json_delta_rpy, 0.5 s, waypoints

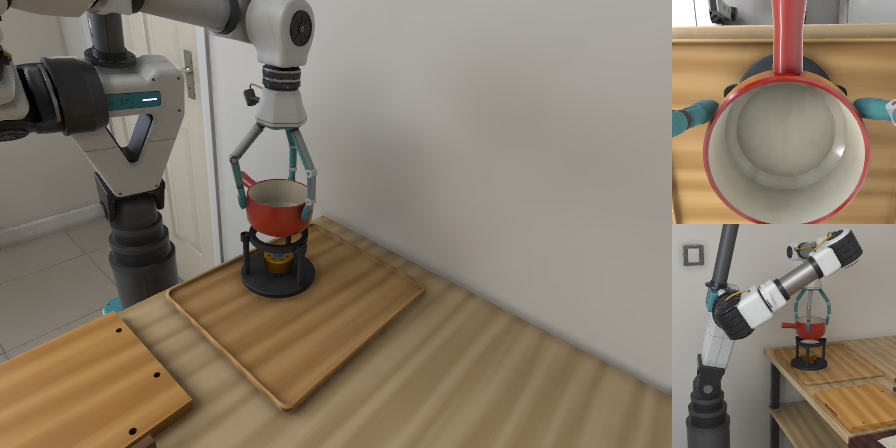R 430 140 179, 0 0 -100, 40 92 0, 119, tips 0 -64 199, 58 34 199, -57 34 200. Camera 955 -234 518, -61 61 -51, 67 74 9

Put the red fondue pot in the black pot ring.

{"arm": {"position": {"x": -0.6, "y": -1.0, "z": -12.0}, "grip": 0.59, "thumb": {"thumb_x": 0.0, "thumb_y": 18.7, "thumb_z": 0.1}, "index": {"index_x": -29.0, "index_y": -16.0, "index_z": -1.0}, "middle": {"middle_x": 27.6, "middle_y": -14.6, "middle_z": -1.0}}}
